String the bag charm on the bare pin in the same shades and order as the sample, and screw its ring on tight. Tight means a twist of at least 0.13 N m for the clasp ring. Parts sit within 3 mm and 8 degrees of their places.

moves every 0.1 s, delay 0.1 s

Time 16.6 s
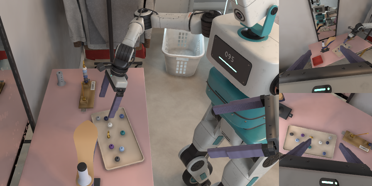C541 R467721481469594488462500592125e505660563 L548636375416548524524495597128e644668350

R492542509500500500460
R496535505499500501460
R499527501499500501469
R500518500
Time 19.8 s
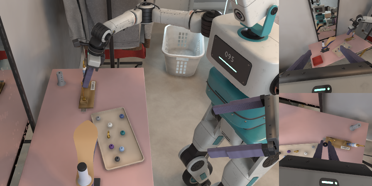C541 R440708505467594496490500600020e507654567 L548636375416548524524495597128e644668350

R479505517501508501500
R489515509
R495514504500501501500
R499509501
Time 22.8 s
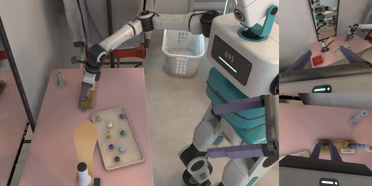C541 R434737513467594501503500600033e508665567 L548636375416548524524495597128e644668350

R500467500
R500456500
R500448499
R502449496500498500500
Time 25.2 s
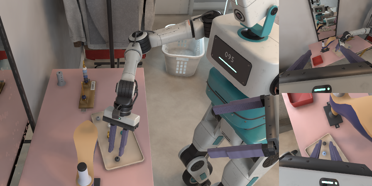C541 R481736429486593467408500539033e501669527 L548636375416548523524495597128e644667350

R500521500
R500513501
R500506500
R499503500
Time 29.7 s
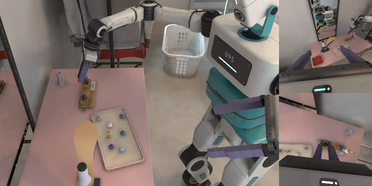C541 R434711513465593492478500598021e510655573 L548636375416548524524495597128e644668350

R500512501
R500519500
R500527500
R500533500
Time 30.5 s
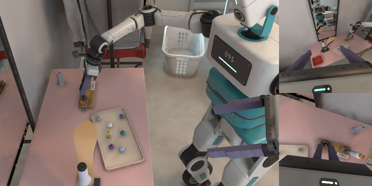C541 R434731513464593492477500597021e511661573 L548636375416548524524495597128e644668350

hold
R500500500
hold
hold
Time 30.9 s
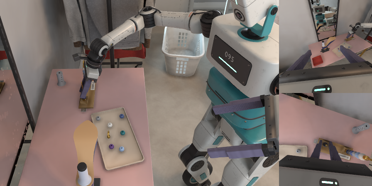C541 R434733513464593492477500597034e511662572 L548636375416548524524495597128e644668350

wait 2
R500491500
R500481500
R500467500
R501457499
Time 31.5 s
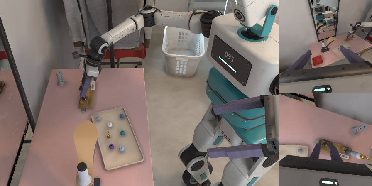C541 R434729513464593492477500597034e511661573 L548636375416548524524495597128e644668350

R505451497
R512455494500499499500
R526479486500496498500e502489505
R539505479501495498500
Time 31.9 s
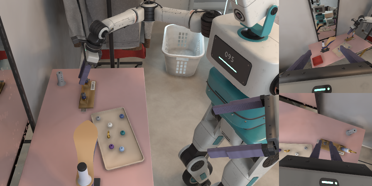C541 R437710512464593491476500597034e511655574 L548636375416548524524495597128e644668350

R545519476501495498500
R545524476500494498500
R544524477500494498500
R545523477501494497500
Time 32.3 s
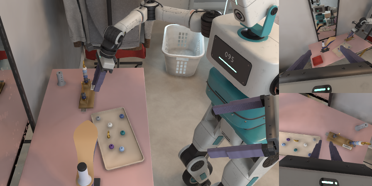C541 R455715502467594489468500595034e512656576 L548636375416548524524495597128e644667350

R545524476501494497500
R542525477500495498500
R533531482500496498500
R523537488500497499500
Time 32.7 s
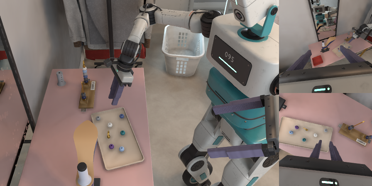C541 R474726492471595488461500592034e511660574 L548636375416548524524495597128e644667350

R512536494500498499500
R504530499
R500520500
R500513500
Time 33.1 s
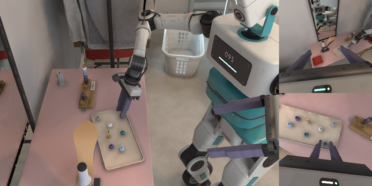C541 R481740489472595487458500591034e511667571 L548636375416548524524495597128e644667350

R499506500
R500503500
hold
R500500500
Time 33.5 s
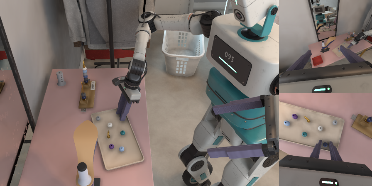C541 R481744489472595487458500591034e511668571 L548636375416548524524495597128e644667350

hold
hold
R500500500500500500467
hold
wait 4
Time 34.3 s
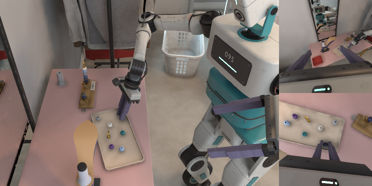C541 R481744489473595487458500591021e511668571 L548636375416548524524495597128e644668350

R500495500
R500488500e498492500
R499477500
R498464501
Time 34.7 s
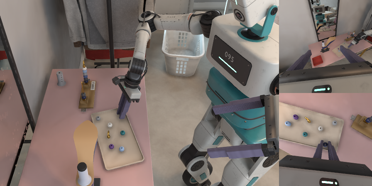C541 R481742489472595487458500591020e511667571 L548636375416548524524495597128e644668350

R492457504500501500500
R483457509500503500500
R472463515500504500500
R464471519500504500500
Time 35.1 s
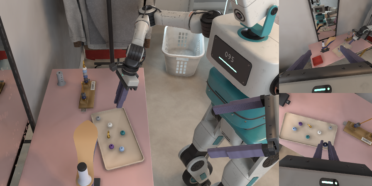C541 R477725491472595487460500592020e511660573 L548636375416548524524495597128e644668350

R458477522501505500500
R456480523501506500500
R456480523500506500500
R457480523500506501500
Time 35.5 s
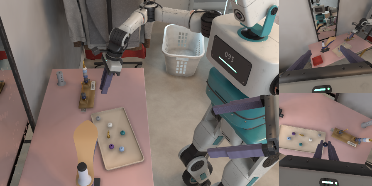C541 R459713500472595490467500594020e511656574 L548636375416548524524495597128e644668350

R457481523500506501500e495491493
R457482522500505501500e493489490
R465491518500504501500e494496490
R479508512501503501500e497504494
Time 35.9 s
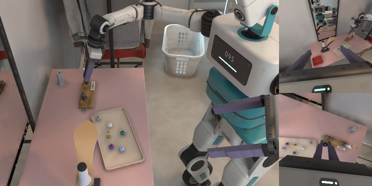C541 R440705510471595492475501597020e509652571 L548636375416548524524495597128e644668350

R490518506501502501500e500505499
R496516502
R499508500
R500504500
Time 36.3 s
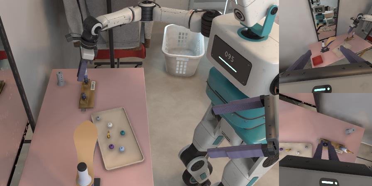C541 R434710513470595493478500597020e508654569 L548637375416548524524495597128e644668350

hold
hold
hold
R501503499
R501507499499500500500
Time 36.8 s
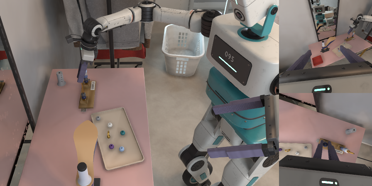C541 R434711513470595493478500597020e508654570 L548636375416548524524495597128e644668350

R500509500
R500509500
R500514500
R500520500
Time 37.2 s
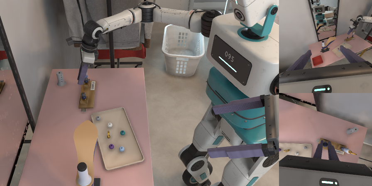C541 R434714513470595493478501597020e508656570 L548636375416548524524495597128e644668350

R500527500
R500529500500500501500
R500525500
R500517500500500500513
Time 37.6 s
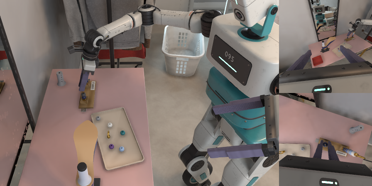C541 R434725513470595493478500598020e509659570 L548636375416548524524495597128e644668350

R500508500
hold
hold
hold
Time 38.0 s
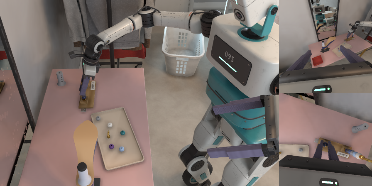C541 R434730513470595493478500598028e509661570 L548636375416548524524495597128e644668350

hold
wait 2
R500492500
R500483500
R500471500
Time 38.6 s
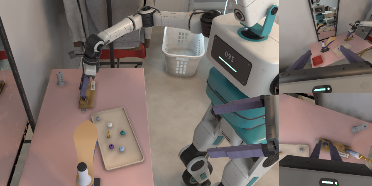C541 R434728513470595493478500598033e509660570 L548636375416548524524495597128e644668350

R501462499
R505460493500499500500
R510467485500497501500
R517491475500496501500
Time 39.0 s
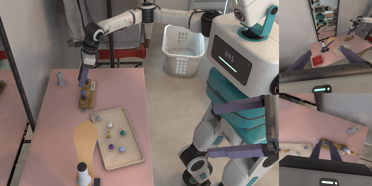C541 R435713512470595492477500597033e508656570 L548636375416548524524495597128e644668350

R522516468500495501500
R524529465500495501500
R525530465500495501500e497508492
R525530466499495501500
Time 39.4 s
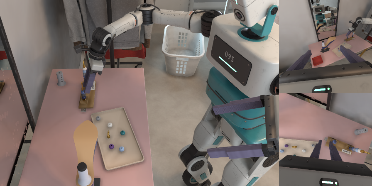C541 R444716499468594490470500596033e507658568 L548636375416548524524495597128e644668350

R522531468499495501500
R516536477500496501500
R509538487
R503533495499499500500
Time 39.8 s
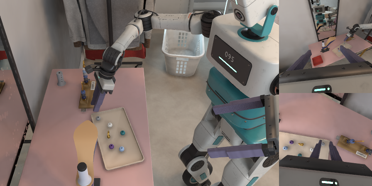C541 R453731486467594488464499593033e506663563 L548636375416548524524495597128e644667350

R501527499
R500518501
R500511500
R500505500
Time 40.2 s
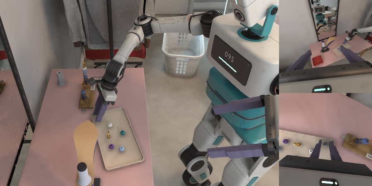C541 R454743485468594487463500593033e507668561 L548636375416548524524495597128e644668350

R500502500
hold
hold
R500500500500500500467
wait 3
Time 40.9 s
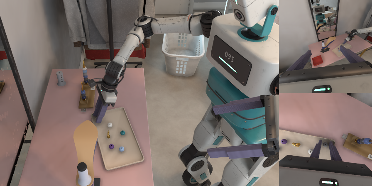C541 R454744484468594487463500593033e507669561 L548636375416548524524495597128e644668350

hold
hold
R500499500
R500493500
R499484500
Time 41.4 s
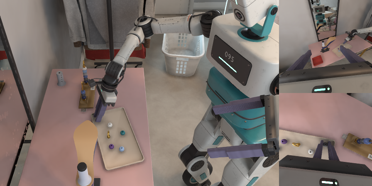C541 R454744485468594487463500593021e507669561 L548636375416548524524495597128e644668350

R499472501
R499462502
R495456508500501500500
R489456515501502500500
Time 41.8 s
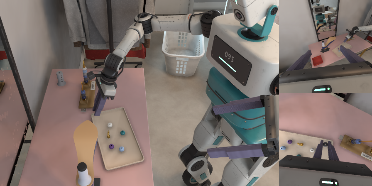C541 R454733485467594487463500593021e506664563 L548636375416548524524495597128e644668350

R483462525501504499500
R479468531500505499500
R476472534500505500500
R475474535500506500500
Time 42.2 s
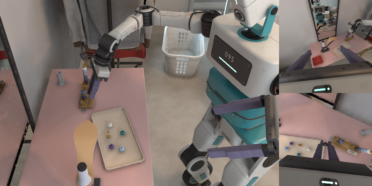C541 R447715495467594489468500595021e507658567 L548636375416548524524495597128e644668350

R475475535500506500500e503487508
R477479533500505501500
R485496523500503501500
R492514512501502500500
